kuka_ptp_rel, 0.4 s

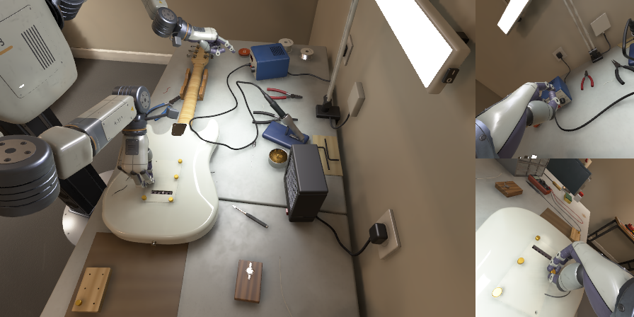R joints 87 14 -110 110 75 -108 173, 424 -82 81, 1 0 -100, 27 -96 0, 2, tips 14 38 124, 23 53 125, 6 57 125, -10 43 56, -22 42 51. L joints 41 99 -73 135 4 -63 106, 429 464 138, 32 20 -93, -79 -48 -37, 0, tips 33 -78 94, 29 -110 121, 5 -40 64, -10 -37 59, -22 -37 54. Torso joints 640. Base. Camera 791 -405 716, -19 58 -79, 95 31 0

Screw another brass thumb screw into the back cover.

R: PTP_REL {A1 4.09, A2 -0.16, A3 -3.98, A4 3.34, A5 -1.66, A6 4.33, A7 -4.84}
R: GRIP(13.4)
R: SET_thumb({thumb_x -1.2, thumb_y -15.6, thumb_z 2.8})
R: SET_index({index_x 0.8, index_y 10.3, index_z 1.1})
R: SET_middle({middle_x 0.0, middle_y 11.0, middle_z 2.4})
R: SET_ring({ring_x 0.1, ring_y -0.6, ring_z 1.1})
L: PTP_REL {A1 0.16, A2 0.25, A3 0.22, A4 0.20, A5 0.42, A6 0.03, A7 -0.26}
SET_torso({t1 -2.2})
